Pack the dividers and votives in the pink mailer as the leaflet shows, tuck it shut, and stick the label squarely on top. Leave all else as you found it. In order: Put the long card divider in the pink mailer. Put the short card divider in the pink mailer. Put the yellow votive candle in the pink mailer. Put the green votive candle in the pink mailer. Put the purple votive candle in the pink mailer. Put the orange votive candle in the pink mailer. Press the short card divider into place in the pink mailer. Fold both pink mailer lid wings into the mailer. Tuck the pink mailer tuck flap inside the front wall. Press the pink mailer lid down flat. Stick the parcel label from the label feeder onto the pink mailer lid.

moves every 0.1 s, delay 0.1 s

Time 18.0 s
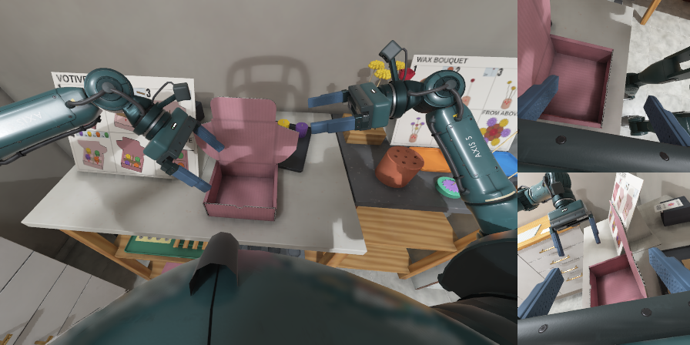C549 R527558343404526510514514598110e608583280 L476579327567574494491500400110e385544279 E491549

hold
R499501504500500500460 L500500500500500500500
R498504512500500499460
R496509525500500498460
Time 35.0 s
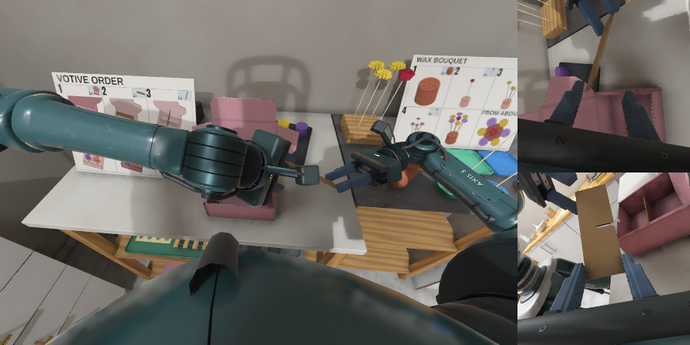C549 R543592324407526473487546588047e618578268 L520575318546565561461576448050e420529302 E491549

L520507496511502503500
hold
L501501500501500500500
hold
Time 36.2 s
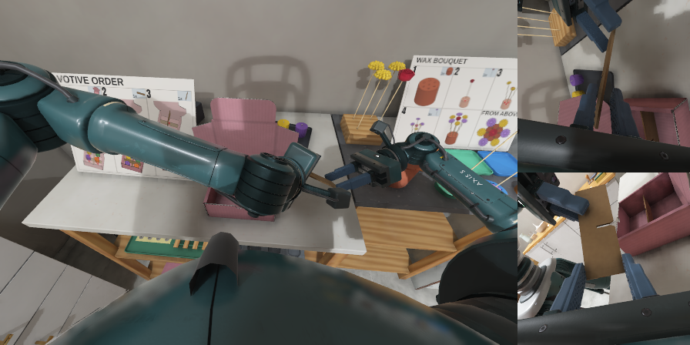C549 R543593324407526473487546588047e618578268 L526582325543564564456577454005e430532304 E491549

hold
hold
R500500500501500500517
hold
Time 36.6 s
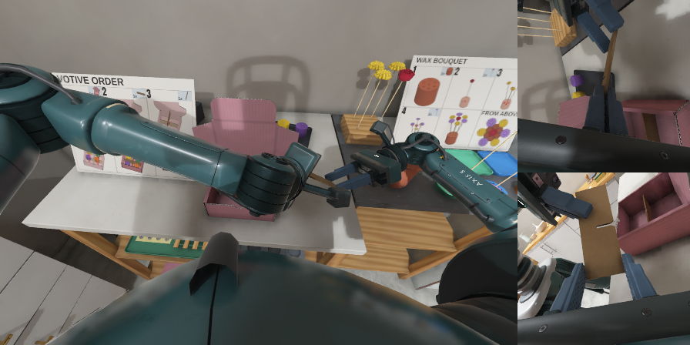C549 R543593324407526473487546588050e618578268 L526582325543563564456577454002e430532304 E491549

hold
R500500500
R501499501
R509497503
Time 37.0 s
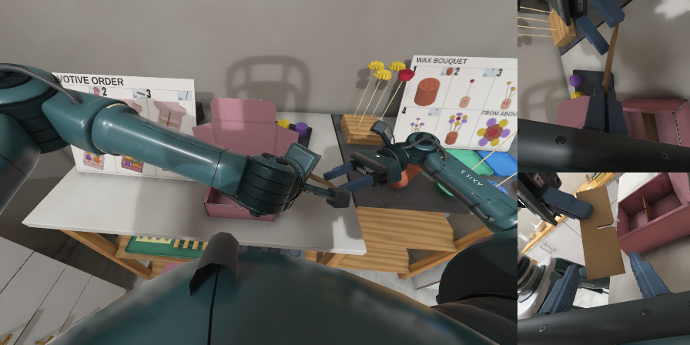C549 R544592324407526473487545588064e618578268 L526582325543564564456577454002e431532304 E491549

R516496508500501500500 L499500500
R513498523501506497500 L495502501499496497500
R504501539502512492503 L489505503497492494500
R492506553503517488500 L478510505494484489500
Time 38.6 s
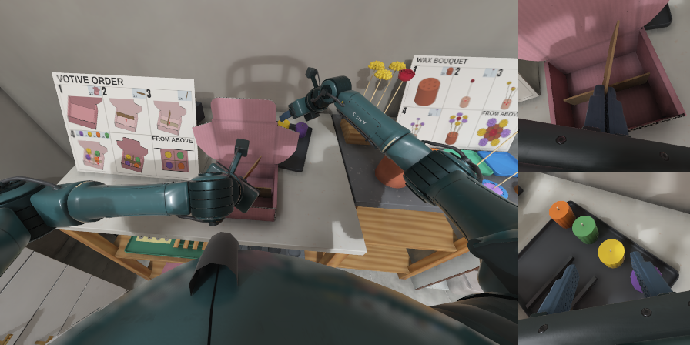C549 R528603410464573558586501552067e581570312 L489600333509573568589524462002e409569290 E491549

R499500505 L498502499491473482500e508504502
R499501500500501500500 L499501499493479487500
R500501500 L500500499495486491500e504496504
hold
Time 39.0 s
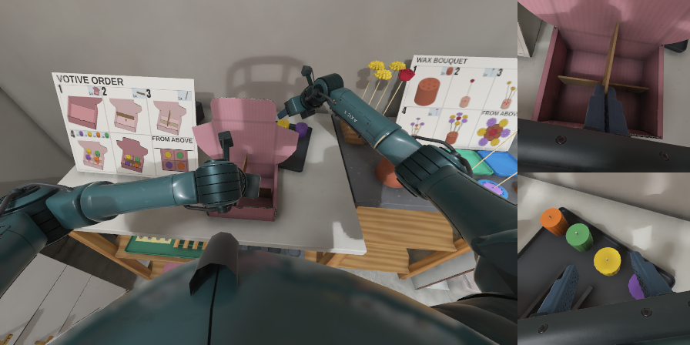C549 R527603412466573559587500550067e579569313 L488600332505578562600501491002e412570290 E491549

L499500501500498499500
hold
hold
R498506502 L503503501
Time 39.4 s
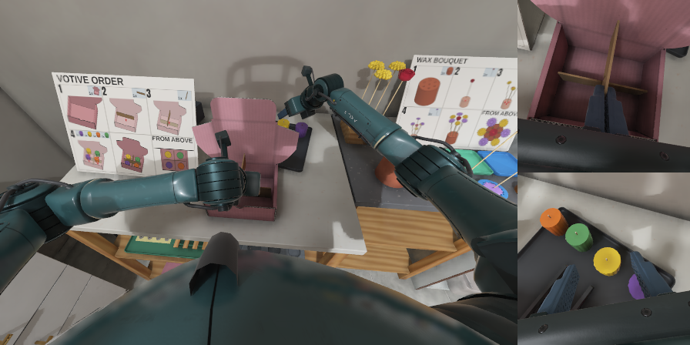C549 R528603412466573559587500550067e579569313 L488600332504578562600500493002e412570291 E491549

R496513505 L505506503500499500500
R494520508 L504508503
R494524510 L502509501
R495524508 L501509500
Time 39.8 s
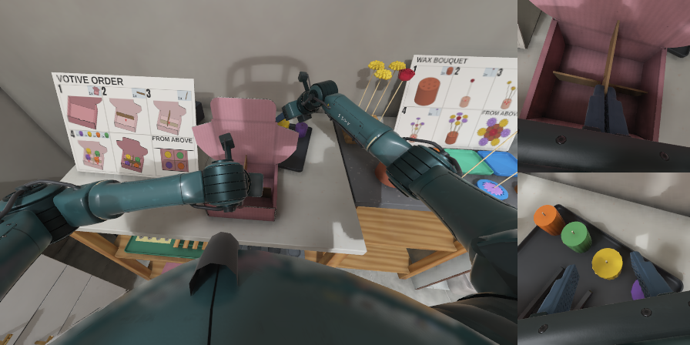C549 R525612415466573559587500550067e574571314 L490604333504578562600500493002e413571291 E491549

R496520506 L500509500
R498515504 L500509500
R499509503500500500475 L500508500
R499504501 L500508499
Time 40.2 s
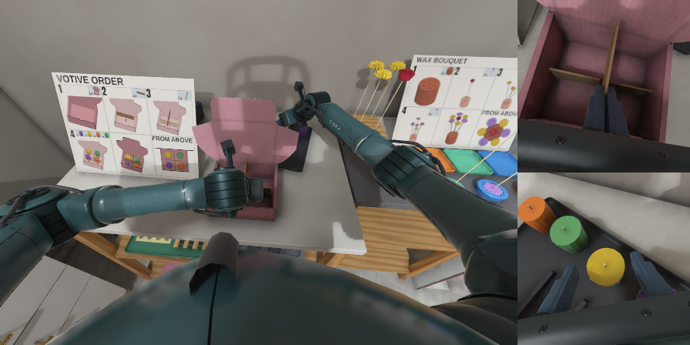C549 R524618417466573559587500550059e569571314 L490608333504578562600500493002e413573290 E491549

L500508499
L499507500
L497506501
L498507500
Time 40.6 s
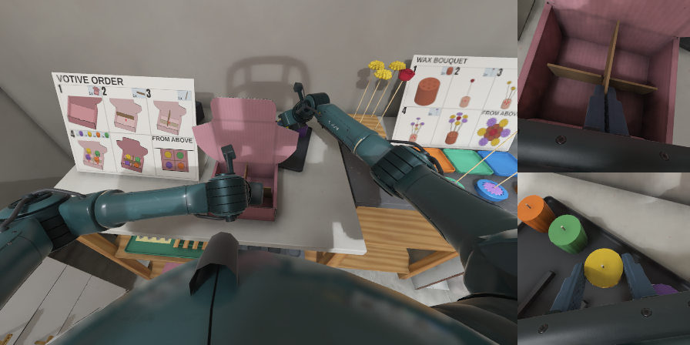C549 R524618417466573559587500550047e569571314 L489610333504578562600500493002e413574289 E491549

R500500500500500500493 L499508500
R500500500500500500504 L500510500
L500511500
L500510500
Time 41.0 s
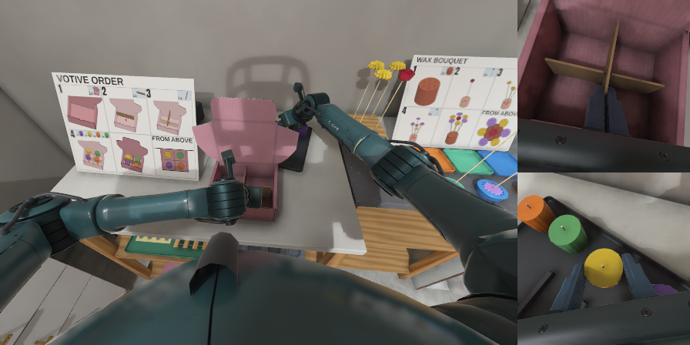C549 R524618417466573559587500550046e569571314 L489614333504578562600500493002e413576288 E491549

L500509500
L499508500
L500505500
L500504500
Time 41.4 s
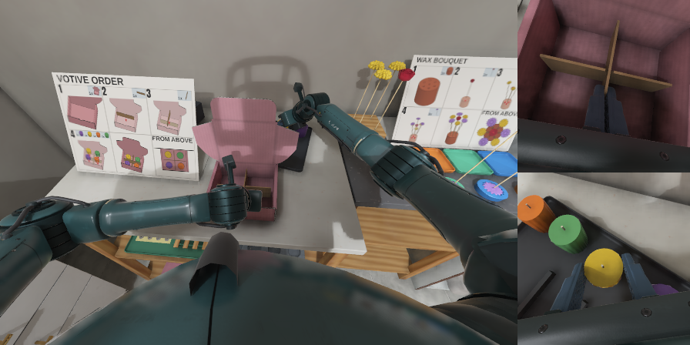C549 R524618417466573559587500550046e569571315 L489617333504578562600500493002e412577287 E491549

hold
hold
L500504500500500500516
hold
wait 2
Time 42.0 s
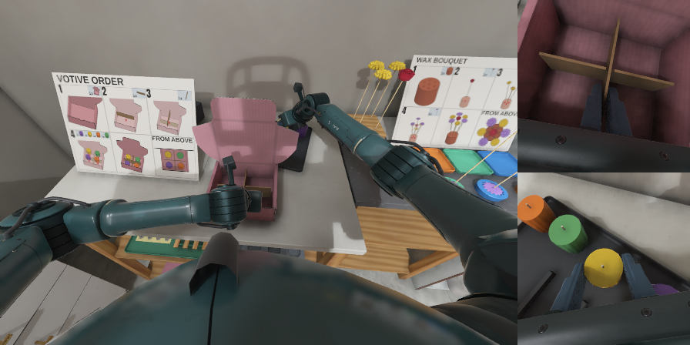C549 R524618417466573559587500550046e569571314 L489618333504579562600500493016e413577287 E491549

L500499500
hold
R500496500 L500495500
R500488500 L500488500
R501475497 L497478502500502500500
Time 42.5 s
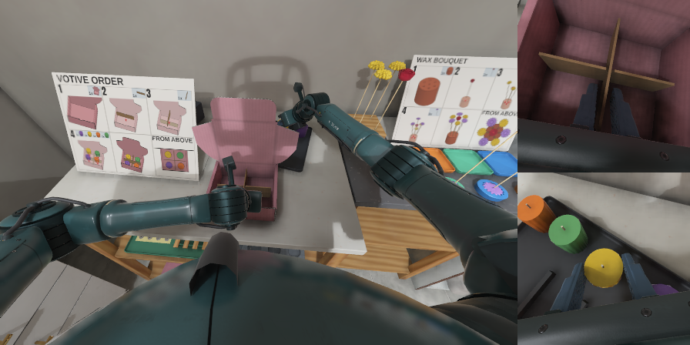C549 R524617417466573559587500550046e569571315 L489617333504578562600500493018e412576287 E491549

R501463492e516496498 L492469504500505499500
R502457481500501500500 L483466509501512498522
R503457467500502500500 L470469516503521497500e448468482
R504460456500503500500 L462471520503527495500
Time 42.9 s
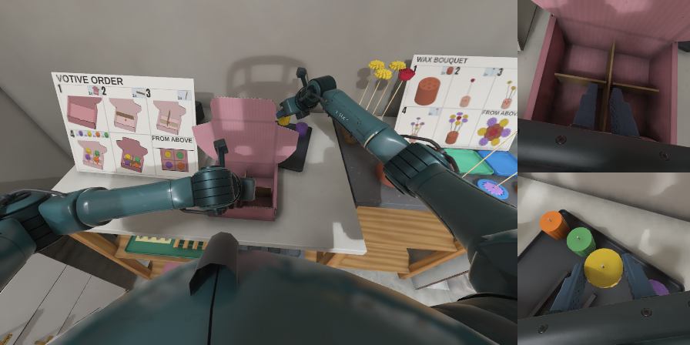C549 R525600411467573560587500549046e580569312 L483604336514577562598499480025e399566284 E491549

R503461451500503500500 L458472520503530495500
R504463450499502500500 L459473519504529495500
R504466455499502500500 L464475517504527495500
R504470458499502501500 L468477516503525495500
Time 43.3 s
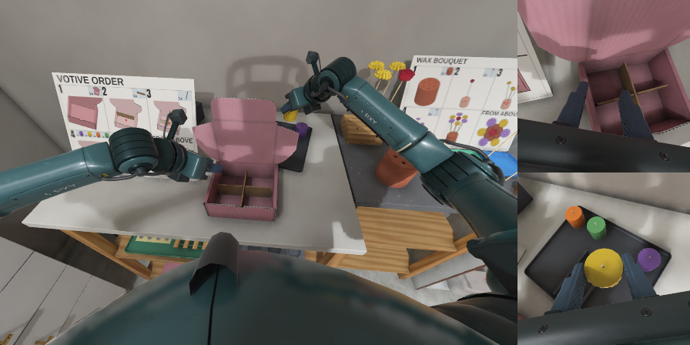C549 R527583390470573561589499545046e594568306 L466592345543572554581495441040e380553270 E491549

R503470459499502501500 L471480514503524495500
R503469458499502500500 L474482511504525495500
R503467457500503500500 L476483509504527496500e503508502
R503467453500503500500 L478484508504529495500
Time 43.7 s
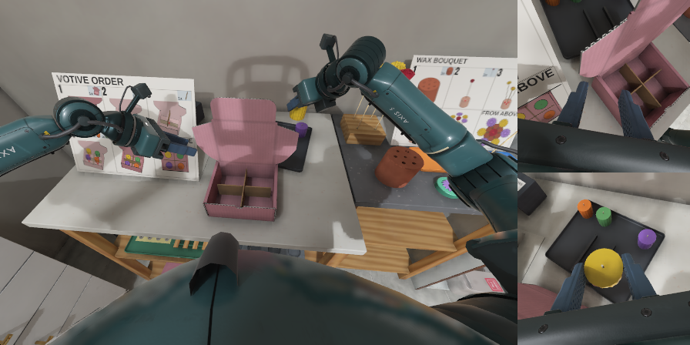C549 R528570372471573562591500542046e600564303 L453583350564567537554495416040e377552267 E491549

R499470450499503500500 L480484506504531494500
R491482453499504500500 L480485505505532495500
R480498457499505500500 L481486505505530495500
R468517463499506500500e480496516 L485490504503523496500
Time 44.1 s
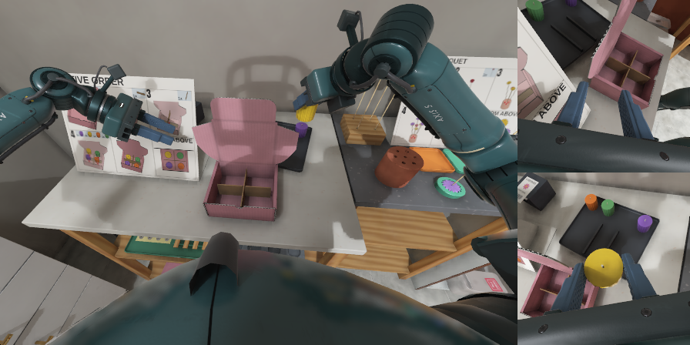C549 R526559352475573564593500537046e599562306 L443576353580560508511498401040e385553277 E491549

R460531469499508500500e476487521 L490494503502515498500
R457537478500510501500e467485524 L495497501
R455540489500511501500e458486525 L499499500501502500500
R454542501499513500500e449486524 L500501500
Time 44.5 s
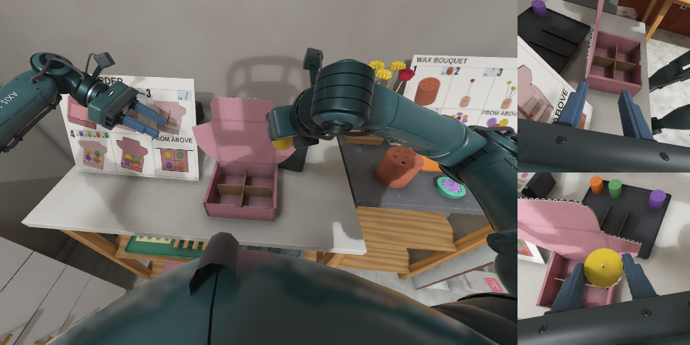C549 R509573340484573567597500524046e585556316 L440574354582557494492500400040e389551282 E491549

R454543510499515500500e443484521
R455544516499516501500e442480517
R458541517500515501500e442482511
R467531513500511500500e453487505
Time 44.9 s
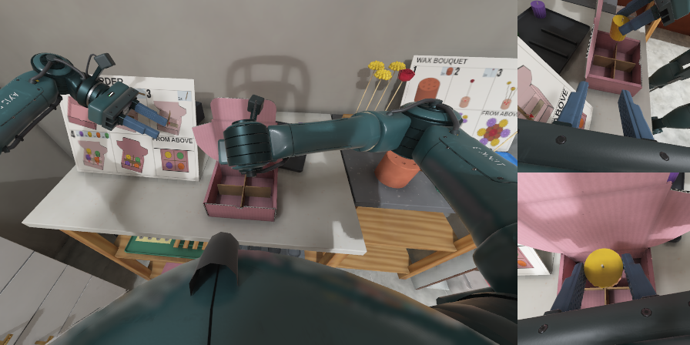C549 R489592345500573568600500501046e560549323 L440574354582557494492501400040e390551282 E491549

R478520508500507500500e467493501
R490510504499504501500e485496500
Re497499500
hold
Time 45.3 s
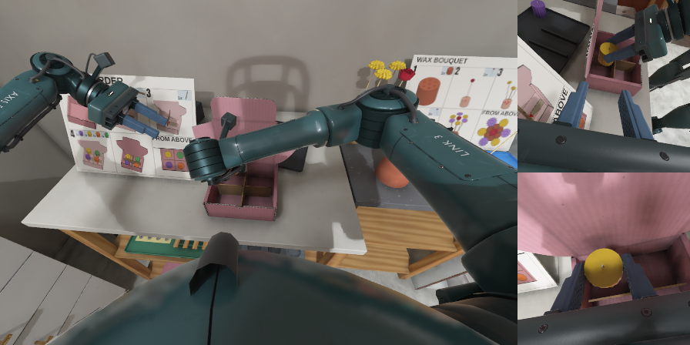C549 R481599348506573568600500491046e551546323 L440574354582557494492501400040e390551282 E491549

hold
R497508501
R496518502
R497527501
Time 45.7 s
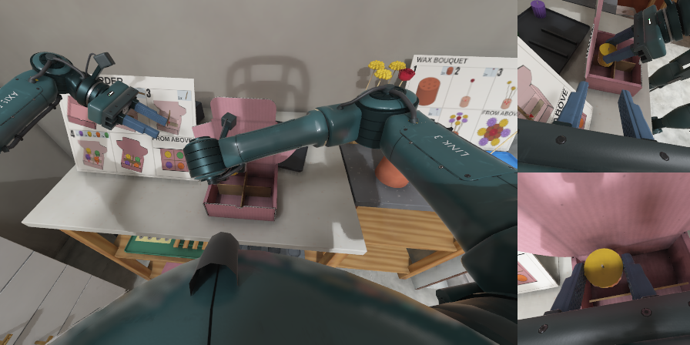C549 R481601348506573568600500491046e550549323 L440574354582557494492501400040e390551282 E491549

R499531500
R500531500
R500527500
R500518500
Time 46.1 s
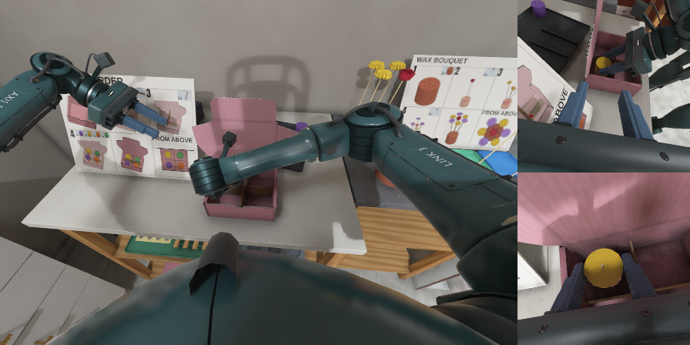C549 R480614349506573568600500491046e549556321 L440574354582557494492501400040e390551282 E491549

R500510500
hold
hold
hold
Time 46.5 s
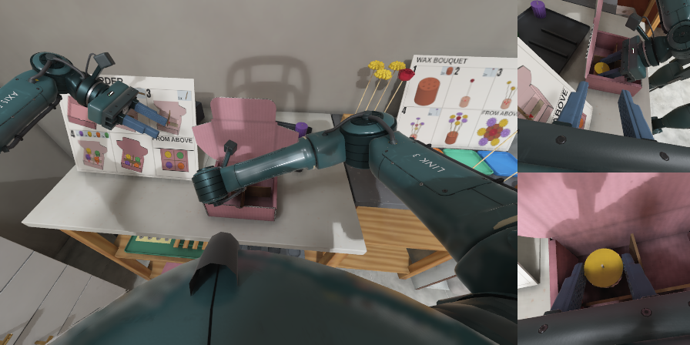C549 R480618349506573568600500491046e548557321 L440574354582557494492501400040e390551282 E491549

R500504499499500500510
R500504499499500500505
hold
hold
R500495500
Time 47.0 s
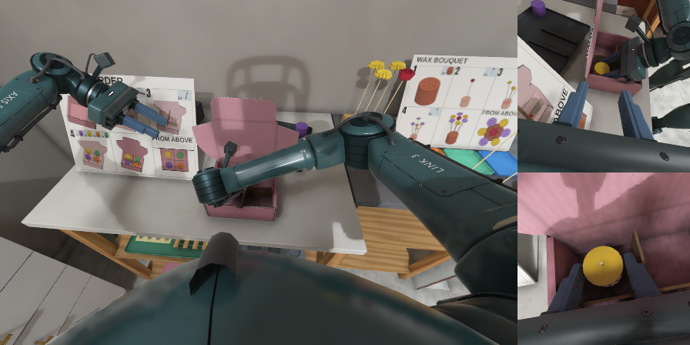C549 R480619349507573568600500491051e548557321 L440574354582557494492501400040e390551282 E491549

R500489500
R502479500
R504468499
R513463498500500500515
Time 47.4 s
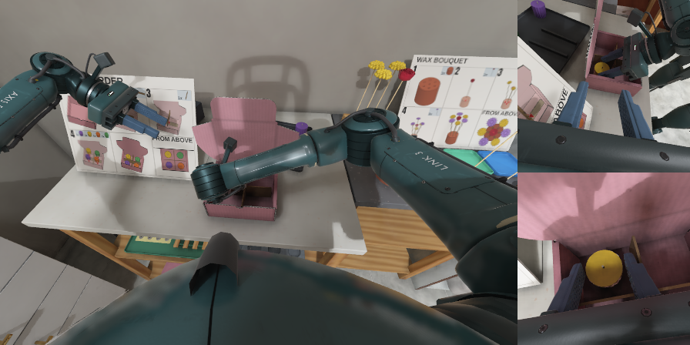C549 R481610348506573568600500491051e550553322 L440574354582557494492501400040e390551282 E491549

R528467495500499500500
R543473493e544480502
R554478491500499500500e553482497
R560484491500498499500e562484491
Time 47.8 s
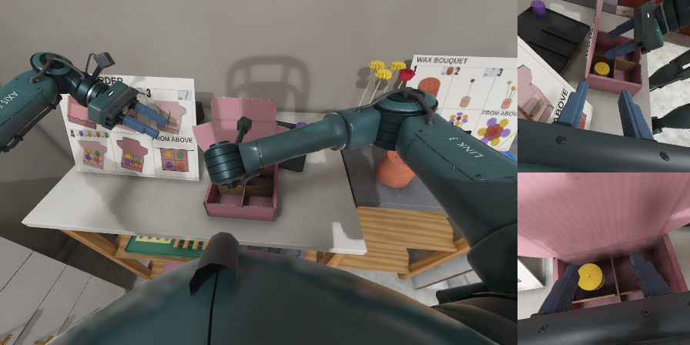C549 R495598346505573568600500492066e568545322 L440574354582557494492501400040e390551282 E491549

R562491493e565489484
R563497495499499500500e566493475
R564503497e567493467
R562507502
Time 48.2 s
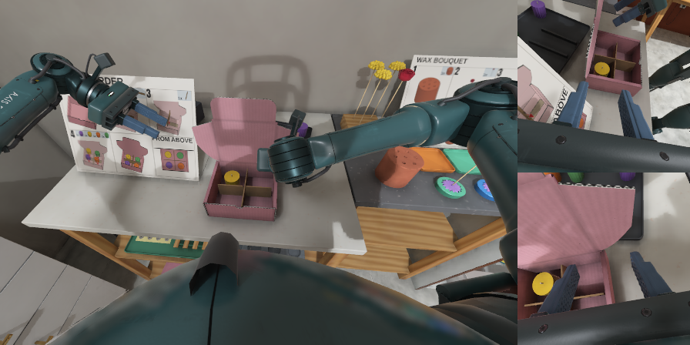C549 R522595343503574568600500495066e597541312 L440574354582557494492501400040e390551282 E491549

R557508507
R547508518500499499500
R535506531
R524505546
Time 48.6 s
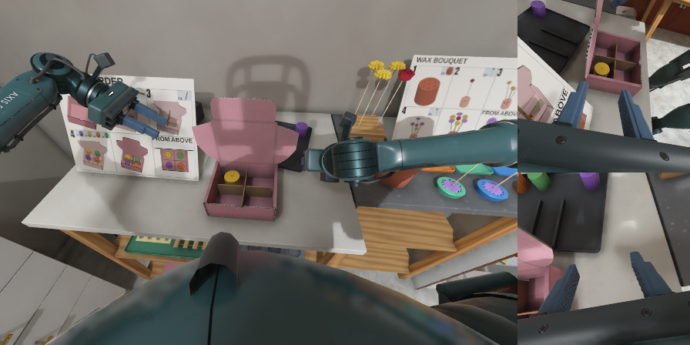C549 R544598349503573568600500496066e615540297 L440574354582557494492501400040e389551282 E491549

R514503557500499500500e496495505
R508503562e487494515
R506502564500499500500
R505502565
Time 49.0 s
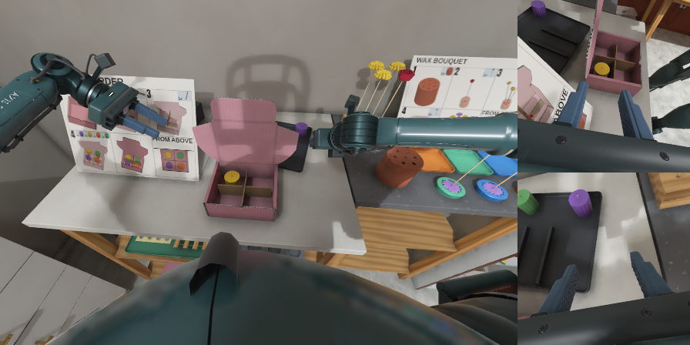C549 R551600377502574568600499497066e611539301 L440574354582557494492501400040e390551282 E491549

R505501564500499500500
R504501554e475499521
R502500539
R500499523
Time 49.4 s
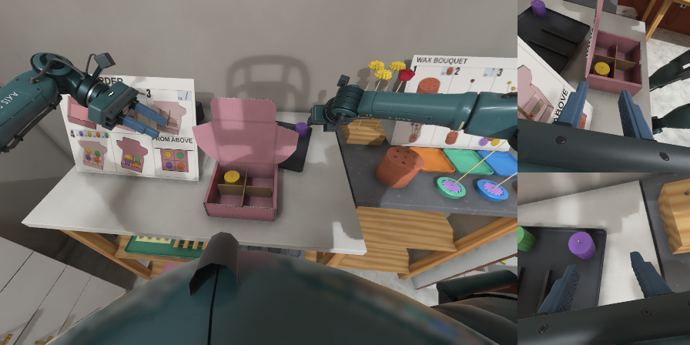C549 R553600398502574567600500498066e601538310 L440573354582557494492501400040e390551282 E491549

R499499509
hold
R499500500
hold
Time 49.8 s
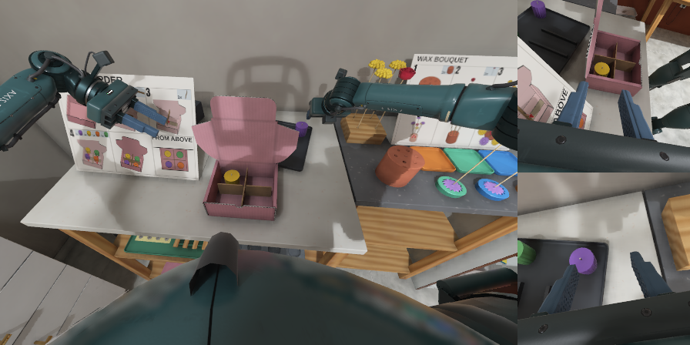C549 R553600402501574568600500498066e599538311 L440573354582557494492501400040e390551282 E491549

L500500500 B499498504
B499494516
B500488533
B500481549
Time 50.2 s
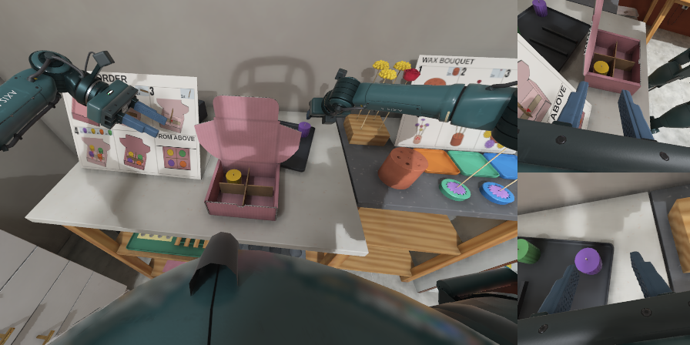C549 R553599403501574568600500498066e599538311 L440573354582557494492501400040e390551282 E491549

B500477560
B500475566
B501475566
B500477561
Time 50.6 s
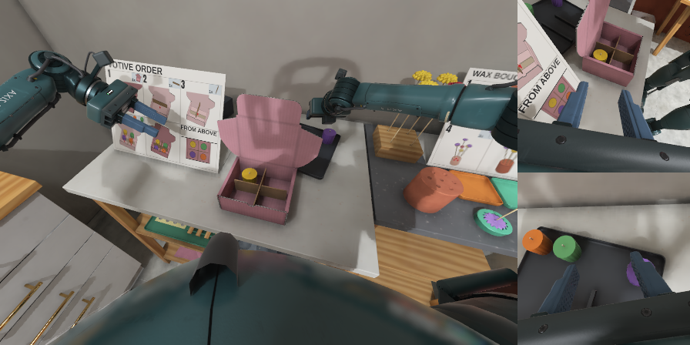C549 R553600403501574568600500498066e599538311 L440573354582557494492501400040e389551282 E491549

B500481551
B500486537
B500492520
hold
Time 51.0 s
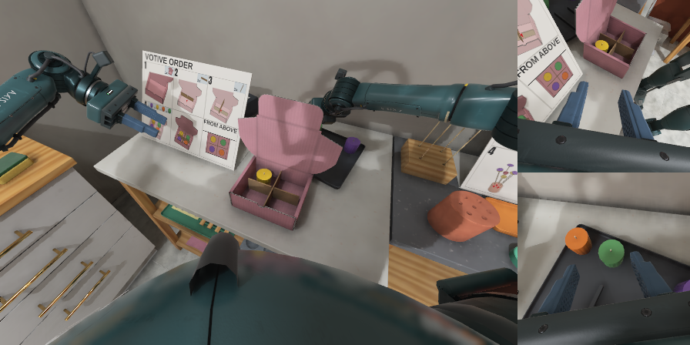C549 R553600402502574568600500498066e599538310 L440573354582557494492501400040e389551282 E491549

hold
hold
hold
hold
R502505504
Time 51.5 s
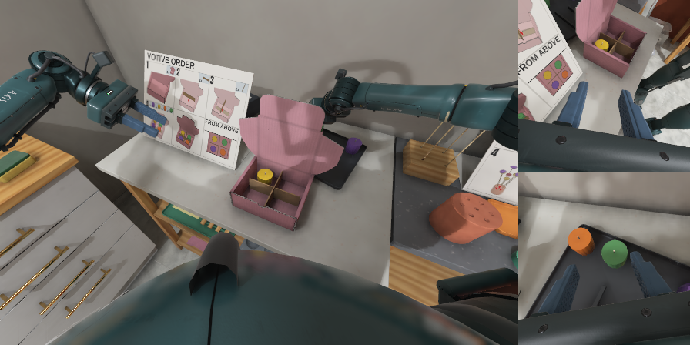C549 R553600402501574568600500498066e599538311 L440573354582557494492501400040e390551282 E491549

R504511508
R506521514
R508528519
R507529518501499500500
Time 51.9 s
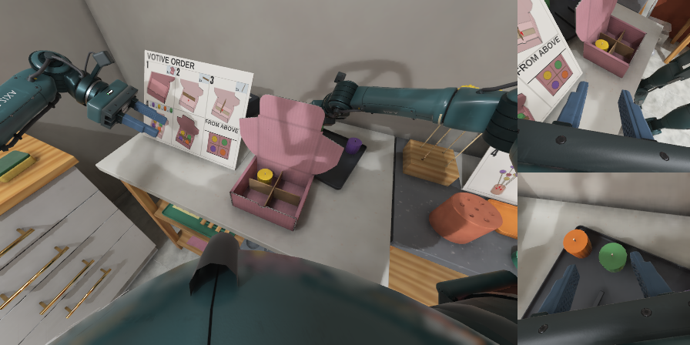C549 R556608408502574568600500498066e595543313 L440573354582557494492501400040e390551282 E491549

R504527513
R502520508
R500513504
R500507502
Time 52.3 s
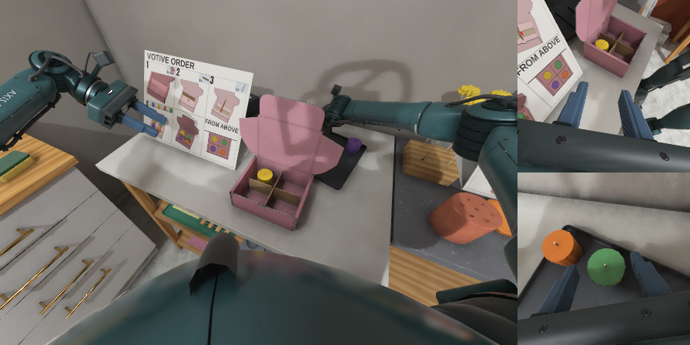C549 R557616412501573568600500499066e591548315 L440573354582557494492501400040e390551282 E491549

hold
hold
R500499500500500500476
hold
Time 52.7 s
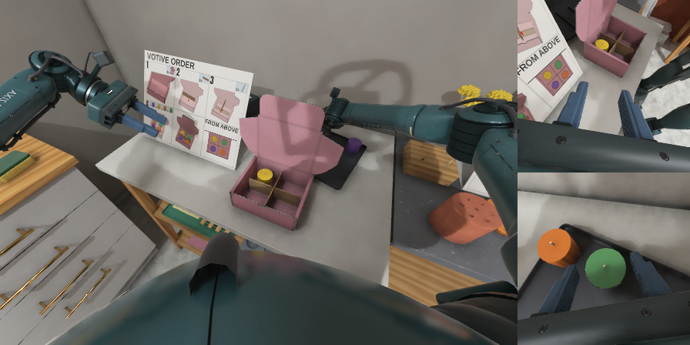C549 R557618412501573568600500499066e591548315 L440573354582557494492501400040e390551282 E491549

R500500500
hold
hold
R500501500500500500493
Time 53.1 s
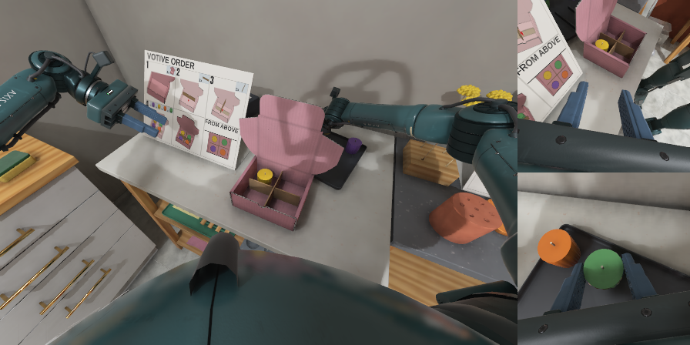C549 R557617413501573568600500499046e591548315 L440573354582557494492501400040e390551282 E491549

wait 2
R500492500
R500482499
R501468495499501501500e510480498
R501459487498502501500
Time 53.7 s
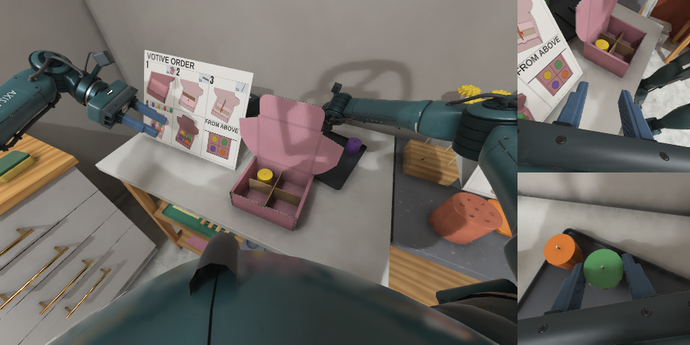C549 R557610411501573568600500499046e593544314 L440573354582557494492501400040e390551282 E491549

R501457472495504501500
R501459457492506501500
R502461447491508501500
R502462443490509502500
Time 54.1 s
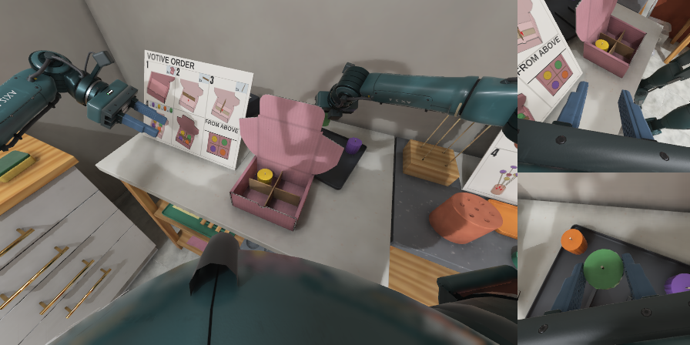C549 R557592395505579560600501490046e604534307 L440573354582557494492501400040e390551282 E491549

R501462442490509502500e520480481
R501462442489508501500e517481482
R502462442489508501500e514483483
R501462442490509501500e512485484
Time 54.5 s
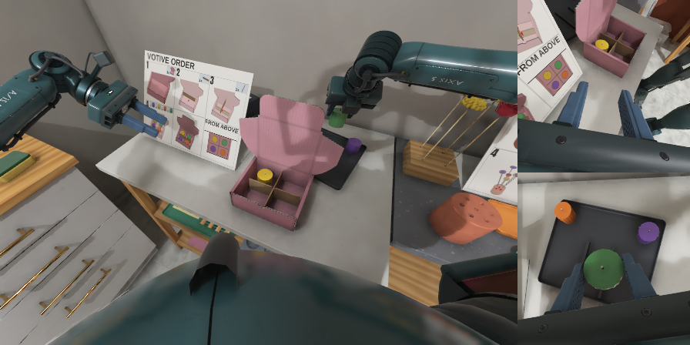C549 R558576370509588547598502478046e612526299 L440573354582557494492501400040e390551282 E491549

R499463442491508501500e510485485
R495463443492507501500
R487466444494504501500
R479469445496502500500
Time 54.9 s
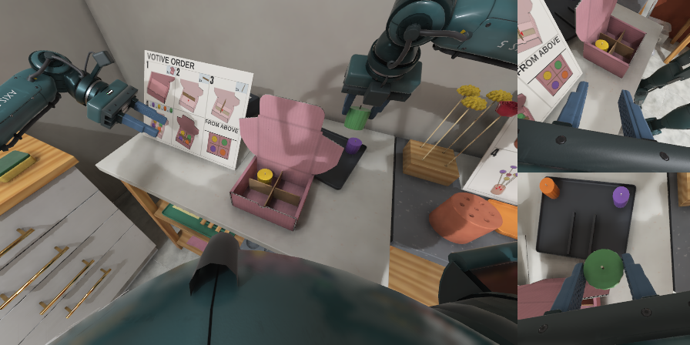C549 R555560345511592537595501469046e616520293 L440573354582557494492501400040e389551282 E491549

R471474447498501500500
R466481452500501500500e481477512
R467497466502502499500e476478516
R470515482504502498500
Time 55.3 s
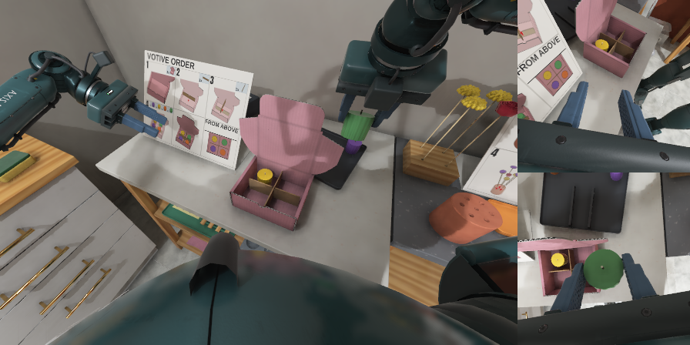C549 R540553325514591538594500467046e609512298 L440573354582557494492501400040e390551282 E491549

R475535501507503497500
R480550516510503496500
R482557523511503496500
R483559524512503496500e465523529
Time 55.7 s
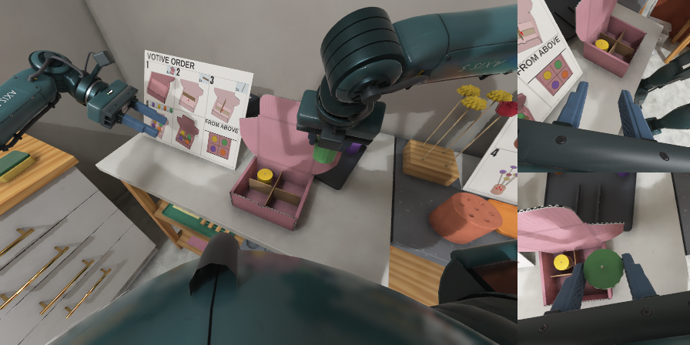C549 R532575331522584550592498462046e595516310 L440573354582557494492501400040e389551282 E491549

R483559524512504496500e461526527
R483556523511504497500e461529523
R487544519509502497500
R491529513507501498500
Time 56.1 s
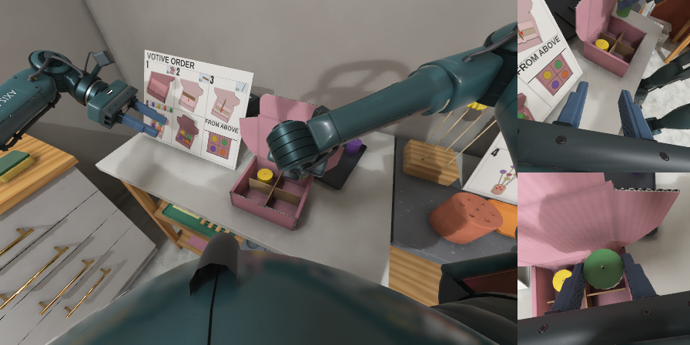C549 R526595339529575559590499457046e580527319 L440573354582557494492501400040e390551282 E491549

R496514506
hold
R500501500
hold
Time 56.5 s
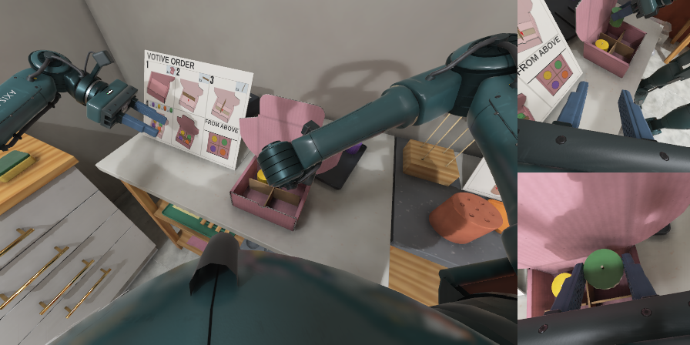C549 R525598341529573562590500457046e577529321 L440573354582557494492501400040e389551282 E491549

hold
hold
R500499501
hold
hold
